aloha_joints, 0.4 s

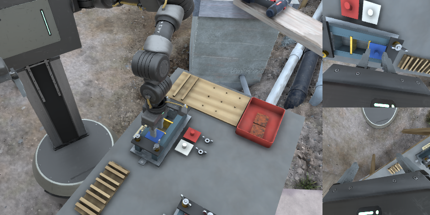R joints 142 20 -113 133 -53 33 -156, 362 -137 1138, 0 0 -100, 0 100 0, 110. L joints 105 29 -119 93 -68 12 0, 561 259 944, 0 0 -100, 46 -89 0, 34. Torso joints 744. Base. Camera 1036 -23 1716, -54 35 -76, 53 85 1
[1.838, 0.512, -2.070, 1.627, -1.193, 0.210, 0.005, 0.31, 2.482, 0.356, -1.979, 2.322, -0.930, 0.579, -2.731, 1.00, 0.744, 0.000, 0.000, 0.000]

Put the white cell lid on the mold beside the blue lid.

[1.795, 0.514, -2.133, 1.386, -1.161, 0.270, -0.218, 0.31, 2.482, 0.356, -1.979, 2.321, -0.930, 0.579, -2.732, 1.00, 0.744, 0.000, 0.000, 0.000]
